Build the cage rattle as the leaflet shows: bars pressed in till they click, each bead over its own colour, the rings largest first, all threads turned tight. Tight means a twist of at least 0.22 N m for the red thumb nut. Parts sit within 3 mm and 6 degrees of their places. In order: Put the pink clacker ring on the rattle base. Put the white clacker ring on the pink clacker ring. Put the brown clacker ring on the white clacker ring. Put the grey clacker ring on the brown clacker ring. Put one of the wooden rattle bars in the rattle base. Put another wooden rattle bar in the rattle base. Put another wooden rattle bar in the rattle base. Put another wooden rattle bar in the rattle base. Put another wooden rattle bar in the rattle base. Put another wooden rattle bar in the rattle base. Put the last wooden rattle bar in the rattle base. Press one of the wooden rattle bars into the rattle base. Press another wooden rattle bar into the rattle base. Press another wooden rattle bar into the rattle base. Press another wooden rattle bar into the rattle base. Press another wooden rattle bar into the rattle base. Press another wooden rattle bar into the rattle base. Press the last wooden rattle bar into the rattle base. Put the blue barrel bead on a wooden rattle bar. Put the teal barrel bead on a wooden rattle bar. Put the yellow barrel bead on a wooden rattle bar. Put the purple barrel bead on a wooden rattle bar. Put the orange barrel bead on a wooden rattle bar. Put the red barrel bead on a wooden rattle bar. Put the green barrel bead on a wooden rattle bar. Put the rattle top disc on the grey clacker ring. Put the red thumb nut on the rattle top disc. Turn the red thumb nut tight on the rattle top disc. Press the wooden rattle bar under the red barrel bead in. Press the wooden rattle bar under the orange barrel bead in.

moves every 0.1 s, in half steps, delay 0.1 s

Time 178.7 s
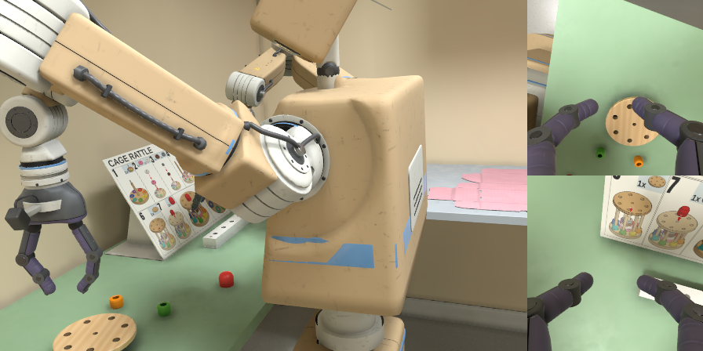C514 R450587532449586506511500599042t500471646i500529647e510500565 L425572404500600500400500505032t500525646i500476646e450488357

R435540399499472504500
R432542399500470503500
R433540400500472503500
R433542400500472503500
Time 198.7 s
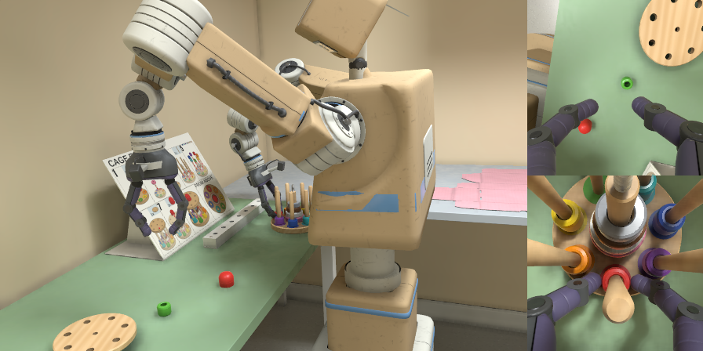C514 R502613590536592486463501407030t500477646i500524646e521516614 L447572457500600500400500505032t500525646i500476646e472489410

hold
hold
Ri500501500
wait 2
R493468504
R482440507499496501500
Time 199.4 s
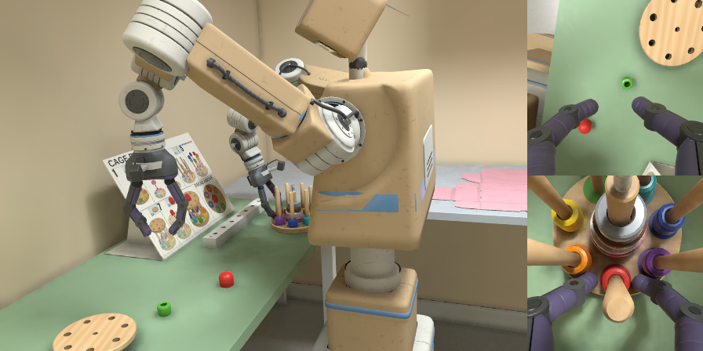C514 R502611590536592486463500407033t500475646i500525646e521515614 L447572457500600500400500505032t500525646i500476646e472489410

R466444502494480508500
R453468492490460515500t500495500i500504500
R445486484484434524500e481494471
R439494478478414532500e486502483
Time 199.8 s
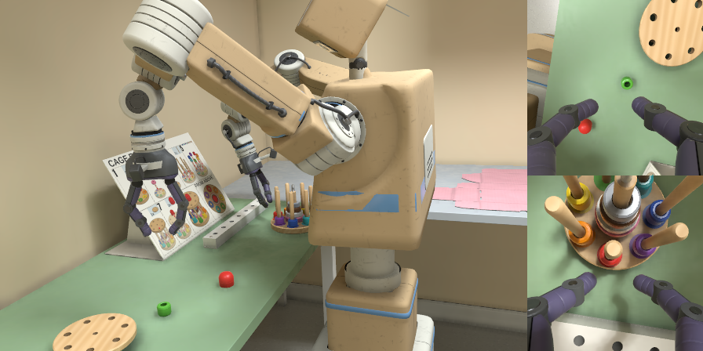C514 R492603589530595488490491401039t500471646i500527646e519509609 L447572457500600500400500505032t500525646i500476646e472488410

R441498471475406535500t500499500e490502487
R444500462477406536500
R451500450480402536500
R463500439483402537500
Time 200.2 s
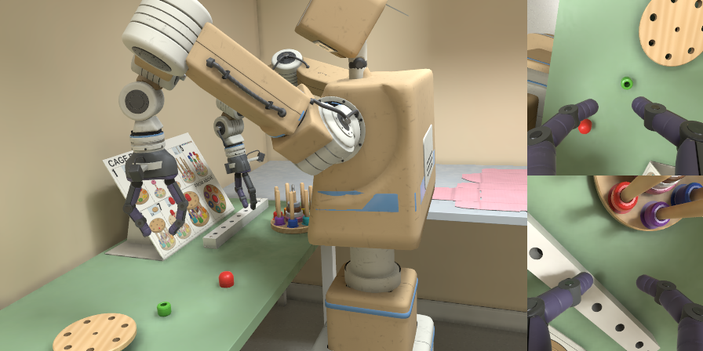C514 R479604581514598487558482421041t500470646i500528646e518509606 L447572457500600500400500505032t500525646i500476646e472488410

R477500430488404537500
R487500423492402538500
R497500422497410537500
R501500426495420532500
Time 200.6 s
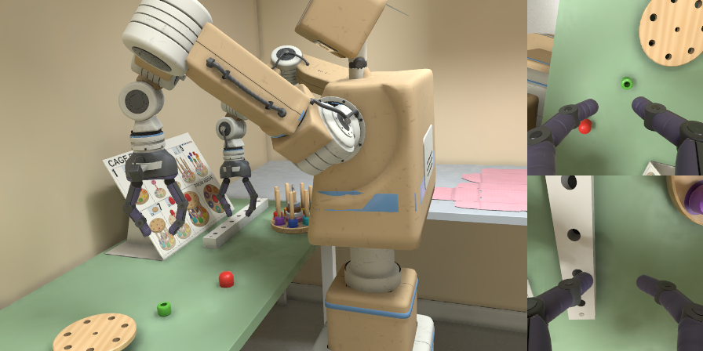C514 R475604566497599485597499478042t500470646i500529646e517506603 L447572457500600500400500505032t500525646i500476646e472488410

R505500453497450520500
R504498485498482507500
hold
hold
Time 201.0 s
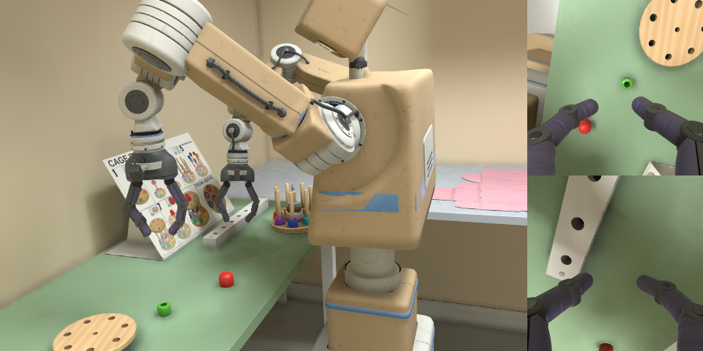C514 R475604559492598483600508501042t500470646i500529646e517505602 L447572457500600500400500505032t500525646i500476646e472488410

hold
hold
B499502500
B497509500
B494519500
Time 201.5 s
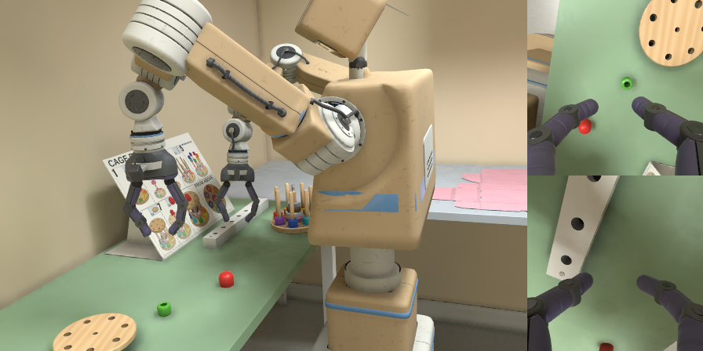C514 R475605559493598482600508500042t500470646i500529646e517505601 L447572456500600500400500505032t500525646i500476646e472488408

B491530500
B488539501
B485548501
B484552501
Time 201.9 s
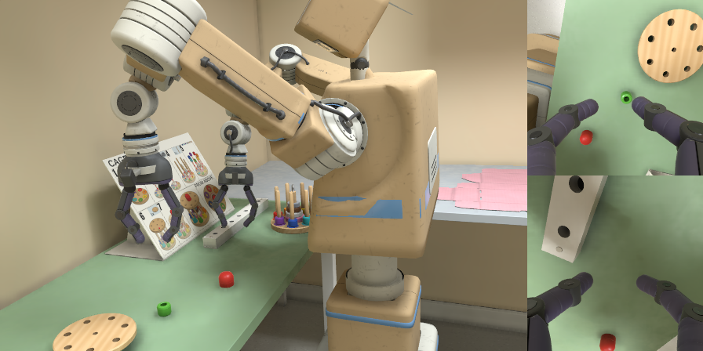C514 R473604545493598482600508500042t500470646i500529646e515505584 L446572442500600500400500505032t500525646i500476646e470488391

B483555501
B482556501
B482557500
B483553500
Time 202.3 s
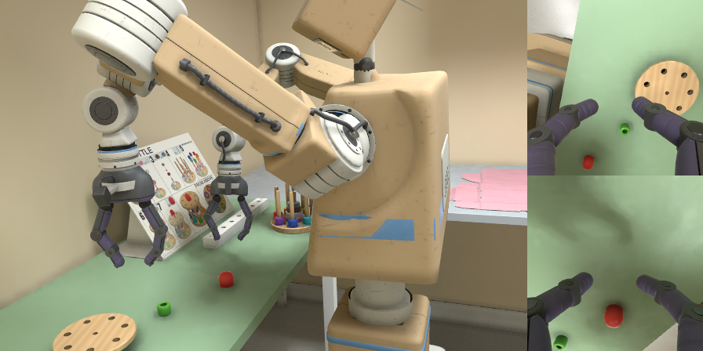C514 R471605520493598482600508500042t500470646i500529646e513505560 L444572418500600500400500504032t500525646i500476646e468488367

B485546501
B488539501
B491531501
B494520500
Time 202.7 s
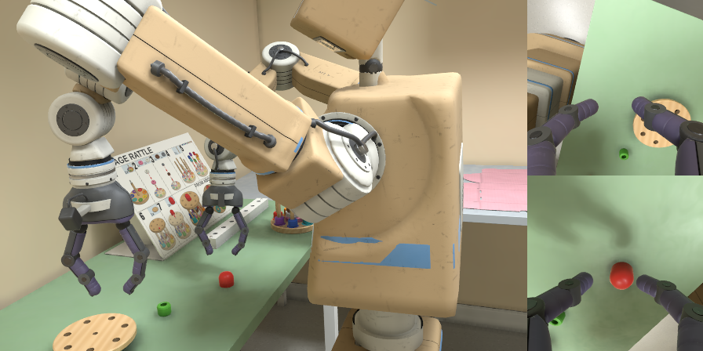C514 R469604501493598483600508500042t500470646i500529646e511505543 L442572398500600500400500504032t500525646i500476646e466488350

B497510500
hold
hold
hold
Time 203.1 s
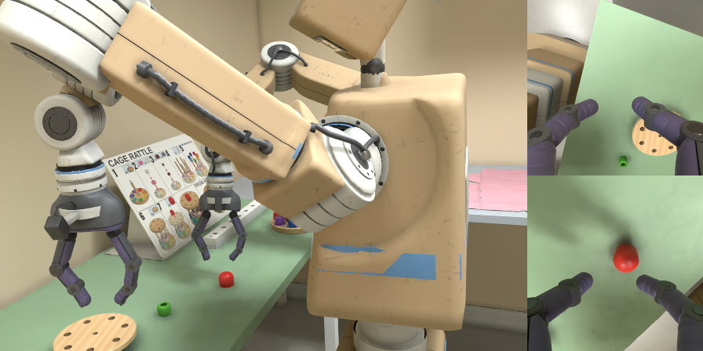C514 R469605497493598482600508500042t500470646i500529646e511505540 L441572394500600500400500504032t500525646i500476646e466488347

hold
hold
hold
hold
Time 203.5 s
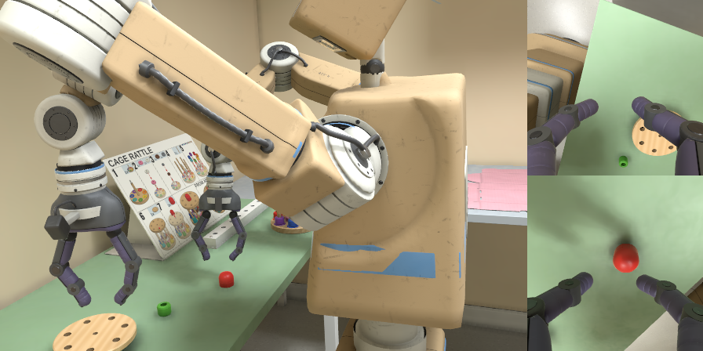C514 R469604497493598483600508501042t500470646i500529646e510505540 L441572394500600500400500504032t500525646i500476646e466488347

R486496483503466514500
R471496464508432528500
R462494453512416536500
R461494454514414537500
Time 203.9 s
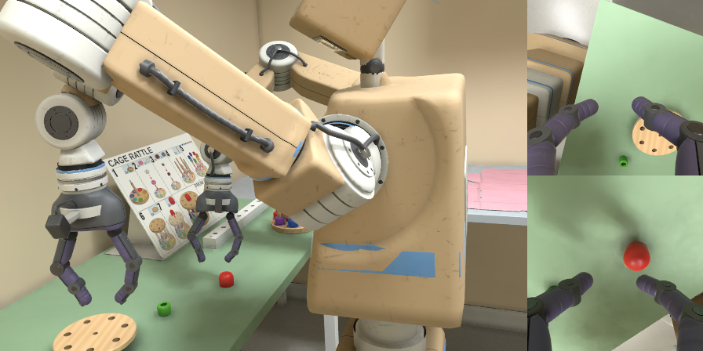C514 R464604492486597483593519531042t500470646i500529646e508504535 L441572394500600500400500504032t500525646i500476646e466488347

R461494454516414540500
R462496456519414540500
R464496454524412539500e486504466
R465498459528414540500e486508466
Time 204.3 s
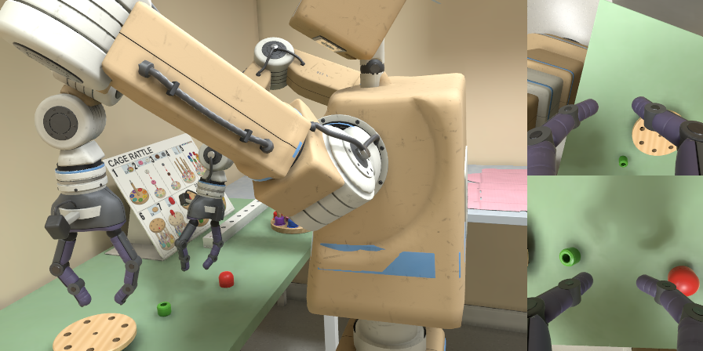C514 R455604482471594481549531581042t500470646i500529646e506503527 L441572394500600500400500504032t500525646i500476646e466488347

R468500461531416540500e486518477
R472502466533420540500e486526488
R476504470533426537500e486530494
R479508473532436533500e486528486
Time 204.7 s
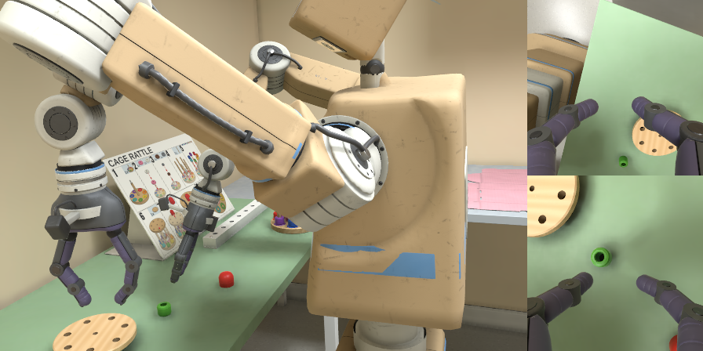C514 R448604474457588480486515598042t500470646i500529646e503508523 L441572394500600500400500504032t500525646i500476646e466488347

R475522471521460522500e482544484
R475534471e479558481
R485524481
R497508494
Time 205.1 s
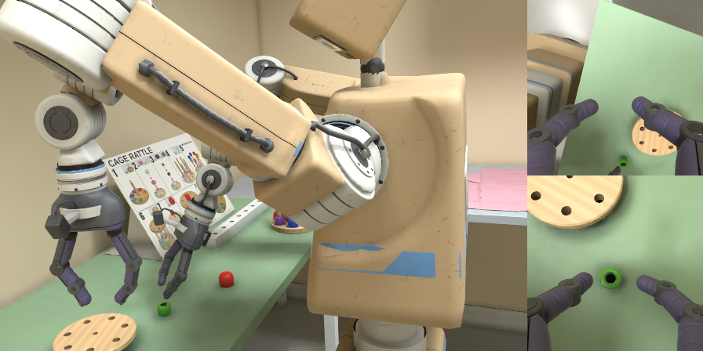C514 R442610468451585480462500592042t500470646i500529646e500516519 L441572394500600500400500504032t500525646i500476646e466489347

hold
hold
R506512500e496522504
R506528500e494540511
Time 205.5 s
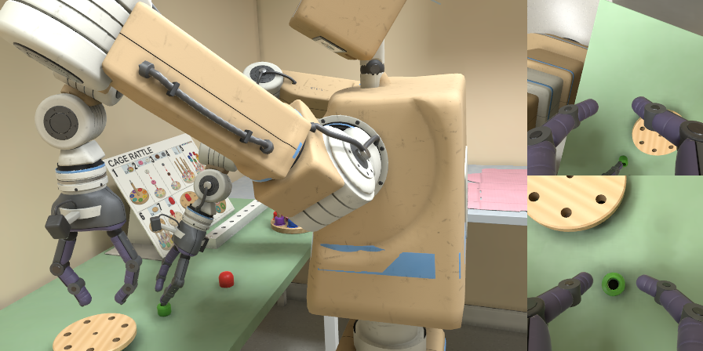C514 R442610468451585480462500592042t500470646i500529646e499517520 L441572394500600500400500504032t500525646i500476646e466488347

R506534500
R504530501
R503518500
hold
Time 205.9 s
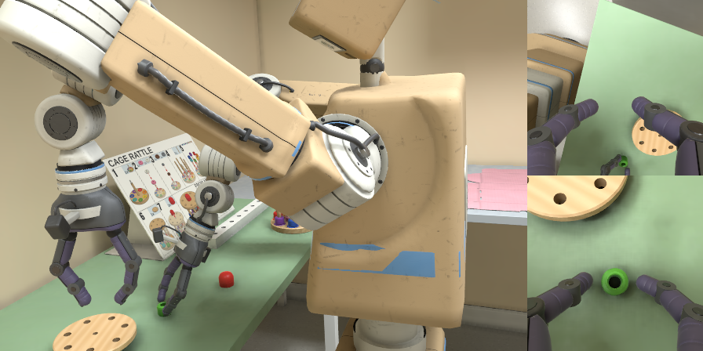C514 R442617468451585480462500593042t500470646i500529646e498524520 L441572394500600500400500504032t500525646i500476646e466488347

hold
R504496501
Rt500506500i500495500
Rt500512500i500489500
Rt500512500i500489500
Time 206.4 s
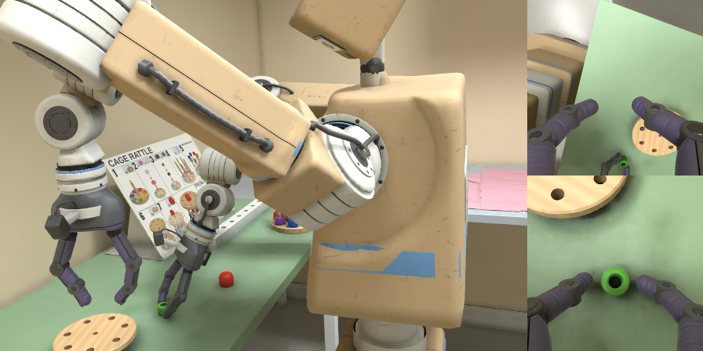C514 R443618468451585480462500593036t500474646i500526646e498524520 L441572394500600500400500504032t500525646i500476646e466488347

Rt500502499i500496499
Rt500504498i500492497
Rt500508497i500487496
R504492504
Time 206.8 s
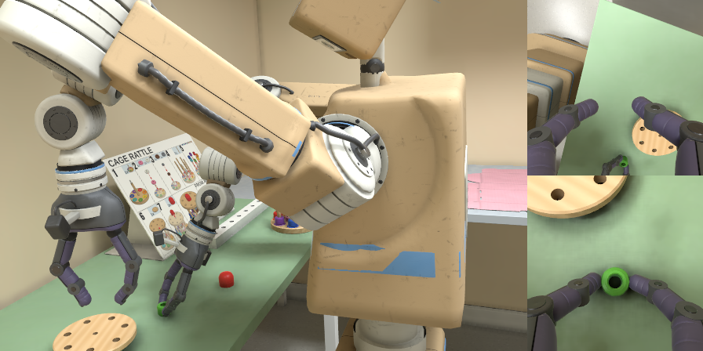C514 R442618468451585480462500593023t500480645i500520646e498524520 L441572394500600500400500504032t500525646i500476646e466488347

R511462517
R522430537t500508497
R539422568500508500500
R554438596500514500500
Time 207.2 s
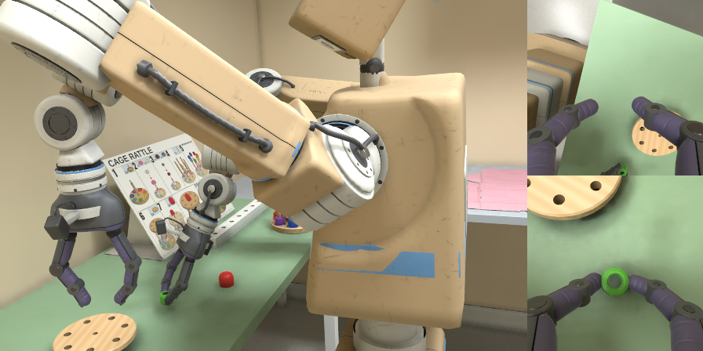C514 R445608473450584480463500593022t500480645i500519646e502514529 L441572394500600500400500504032t500525646i500476646e466488347

R561448608500516500500
R564454611501516499500
R558462600500514497500
R547470583499512499500
